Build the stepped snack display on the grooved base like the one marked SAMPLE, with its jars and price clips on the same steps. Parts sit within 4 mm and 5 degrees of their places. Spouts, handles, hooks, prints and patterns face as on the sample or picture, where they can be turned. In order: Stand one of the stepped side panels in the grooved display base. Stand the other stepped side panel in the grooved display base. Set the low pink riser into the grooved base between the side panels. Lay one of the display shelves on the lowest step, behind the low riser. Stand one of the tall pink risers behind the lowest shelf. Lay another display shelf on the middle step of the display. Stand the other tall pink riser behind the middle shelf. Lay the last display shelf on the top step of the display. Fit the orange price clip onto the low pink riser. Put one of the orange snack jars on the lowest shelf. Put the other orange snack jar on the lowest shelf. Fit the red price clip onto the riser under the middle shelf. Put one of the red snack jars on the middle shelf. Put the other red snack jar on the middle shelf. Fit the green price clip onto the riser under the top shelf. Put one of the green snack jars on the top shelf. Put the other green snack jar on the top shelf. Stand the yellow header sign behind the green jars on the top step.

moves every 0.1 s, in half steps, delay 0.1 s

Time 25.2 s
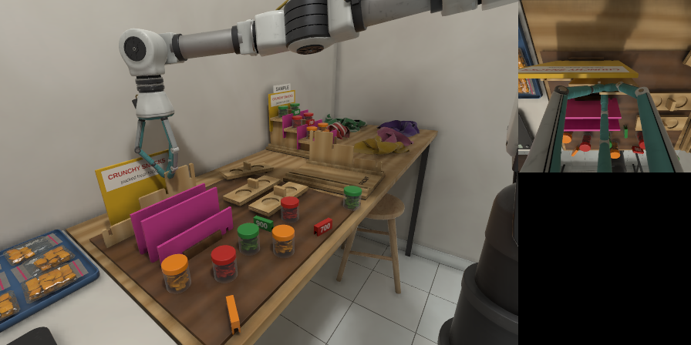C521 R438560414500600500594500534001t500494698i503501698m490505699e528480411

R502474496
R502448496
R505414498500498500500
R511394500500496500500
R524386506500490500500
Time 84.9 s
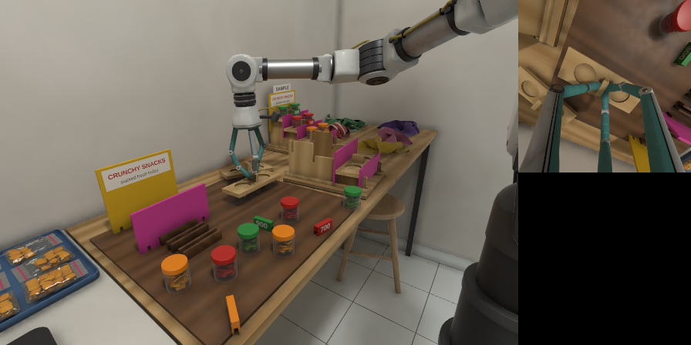C521 R490572440501600502435502424006t500485699i505504697m495504697e579501445

R532384507
R548390515i496487496m505487496
R564396519500498500500
R586408529
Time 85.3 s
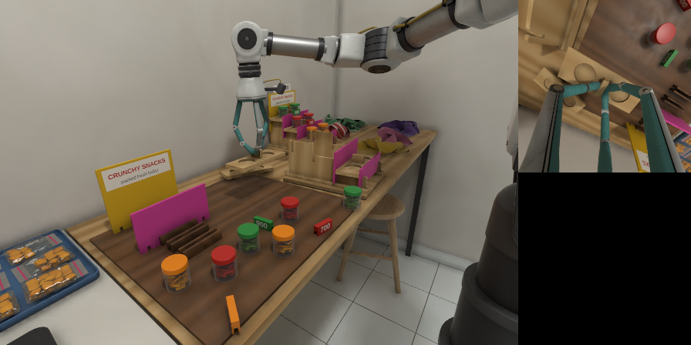C521 R496554442501600502435502424006t500485699i505504697m495504697e582494449

R605420535501496498500i497487497m503487496
R619440542
R629460544499496497500
R633476546
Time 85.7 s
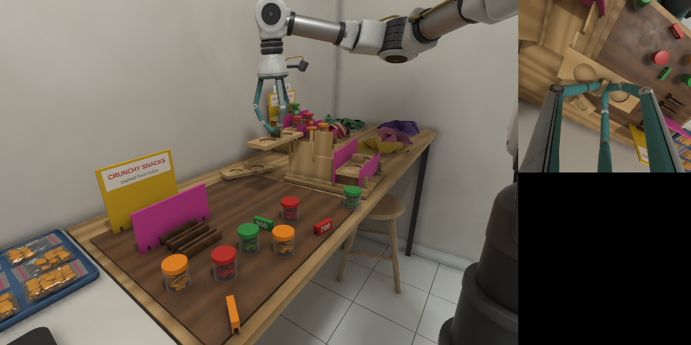C521 R512542448501600502437502423006t500485699i506504697m495504697e596488454

R636488547498496499500
R636494547
R636498547500496500500
R637502546501496498500
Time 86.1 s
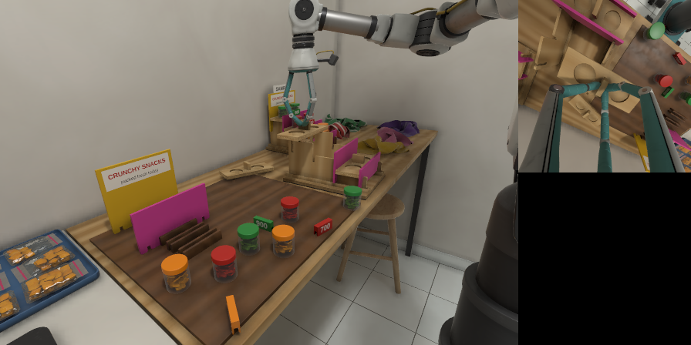C521 R534541456501600501438501421006t500484699i505504697m494504697e618485455

R631506545
R605516535
R573526523501498498500
R539522511
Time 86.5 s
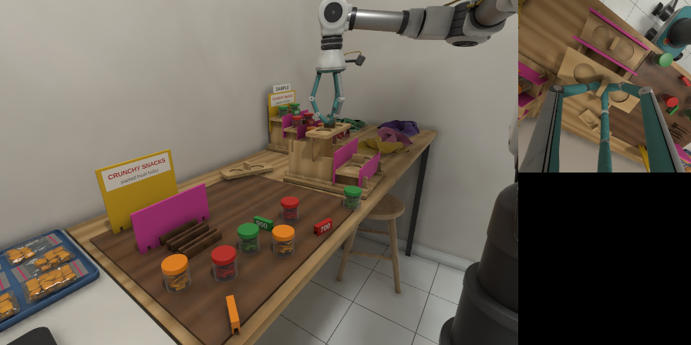C521 R554543464501600502439502420006t500484699i506504697m494504697e639480452

R516514503
hold
hold
Rt500519493i497487496
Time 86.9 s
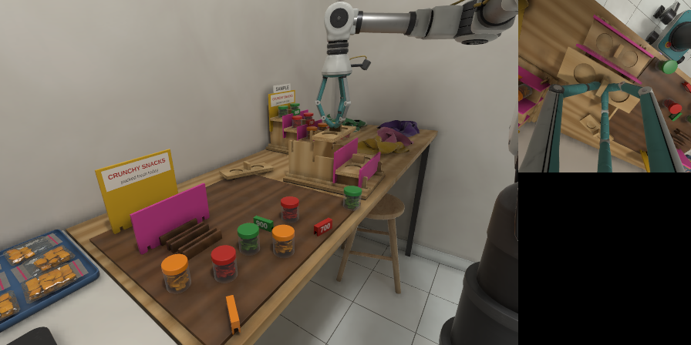C521 R557545465501600502440502420006t500484699i506504697m494504697e644479450

hold
R499500497
R499504497501500498500
R497508497
R497510497500502496500
R497510497
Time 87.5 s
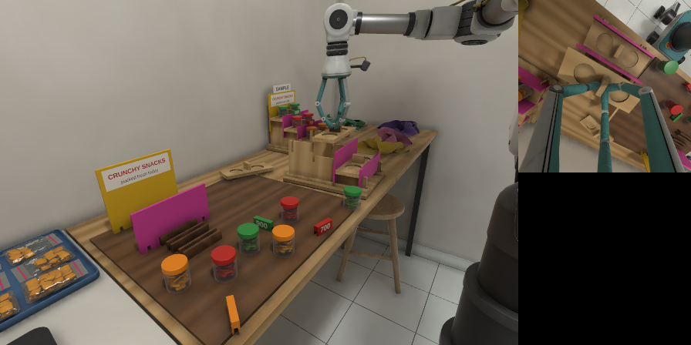C521 R557546465502600502440503420006t500484699i505504697m494504697e643480450

R499510497
R501512498501500498500
R501512498
R499512497
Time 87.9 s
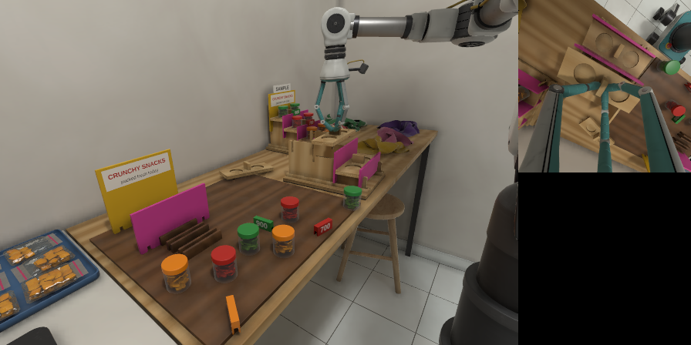C521 R557549465504600502440504420006t500484699i505504697m494504697e642481451

R499510497
R499510497
R499510497
R500512496
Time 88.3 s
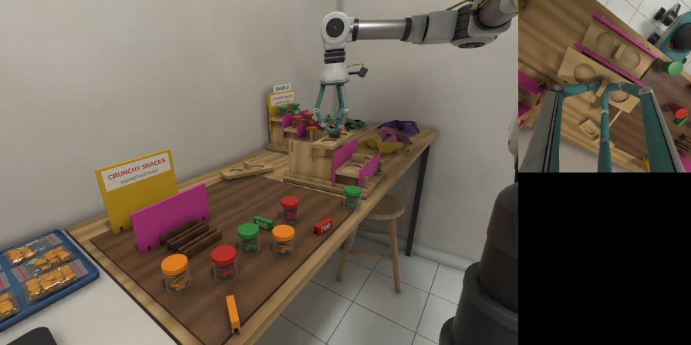C521 R557551465504600502440504420006t500484699i505504697m494504697e642481451

R500512496
R502512496
R502510495
R504510495
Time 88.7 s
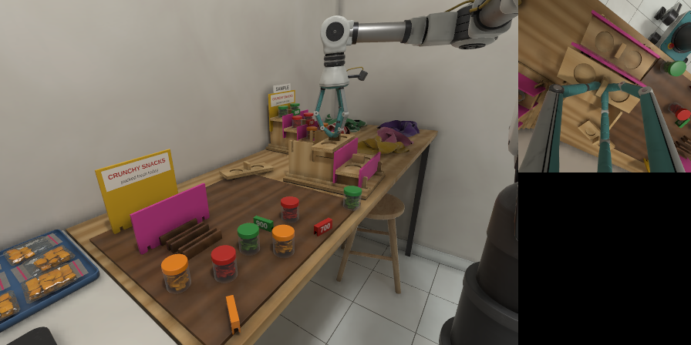C521 R557553465504600502440504420006t500484699i505504697m494504697e642482450

R502510495
R502510495
R502510495
R502512495
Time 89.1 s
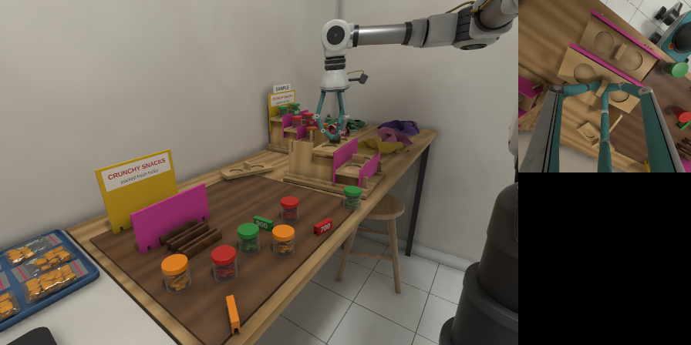C521 R557556465504600502440504420006t500484699i505504697m494504697e642482450

R504512495
R502512496
R502510496i498487497m502487497
R499508497
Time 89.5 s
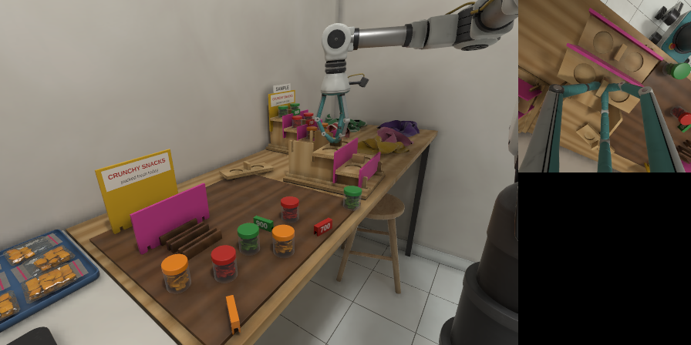C521 R558558464504600502440504420006t500484699i505504697m494504697e643483450

hold
hold
Rt500515495i497493498m503493498
Rt500505498i499497499m501497499
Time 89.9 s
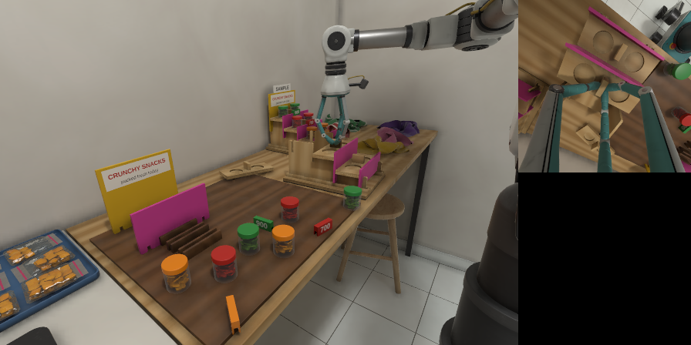C521 R558559464504600502440504420007t500484699i506504697m494504697e642483450

Rt500499500i501500500m499500500
Rt500499500i501500500m498500500
Rt500499500i502501500m498501500
Rt500498500i503501500m497501500
R502496496t500495500i508503501m493503501
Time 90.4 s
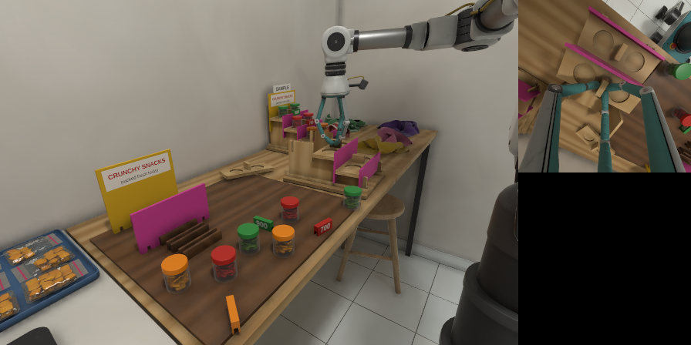C521 R558559464504600502440504420011t500482699i507505697m493505697e642483450

Rt500495500i509504501m491504501
Rt500498500i507504501m492504501
R498484495t500501500i504503501m495503501e499488502
R494462493i502501501
